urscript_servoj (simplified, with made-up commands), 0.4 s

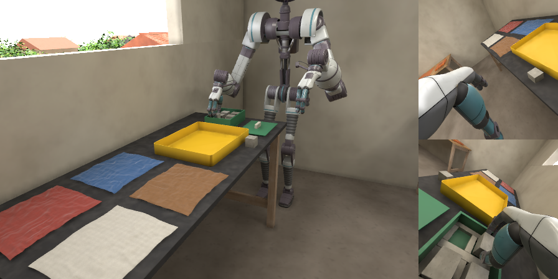R joints 14 21 -12 114 14 -77 15, 613 -219 82, 5 0 -100, 100 8 5, 45, tips 22 26 153, 30 91 154, 6 91 155. L joints 33 25 -3 101 24 -88 7, 723 350 214, 0 0 -100, -100 0 0, 119, tips 21 13 152, 30 -130 154, 6 -130 154. Torso joints 569. Base. Camera 2142 700 565, -79 -50 -35, -53 85 -3
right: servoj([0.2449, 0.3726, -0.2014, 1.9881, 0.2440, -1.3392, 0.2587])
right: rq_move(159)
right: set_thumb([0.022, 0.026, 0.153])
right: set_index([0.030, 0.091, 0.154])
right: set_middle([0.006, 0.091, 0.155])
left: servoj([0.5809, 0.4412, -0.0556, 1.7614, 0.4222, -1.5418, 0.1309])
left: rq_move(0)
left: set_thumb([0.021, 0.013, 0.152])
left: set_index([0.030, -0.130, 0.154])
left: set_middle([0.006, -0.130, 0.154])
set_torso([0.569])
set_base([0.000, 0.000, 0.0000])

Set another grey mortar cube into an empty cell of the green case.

right: servoj([0.2419, 0.3711, -0.2058, 1.9810, 0.2357, -1.3309, 0.2581])
right: rq_move(191)
right: set_thumb([0.023, 0.040, 0.150])
right: set_index([0.030, 0.081, 0.152])
right: set_middle([0.006, 0.085, 0.153])
left: servoj([0.5809, 0.4411, -0.0557, 1.7605, 0.4223, -1.5414, 0.1307])
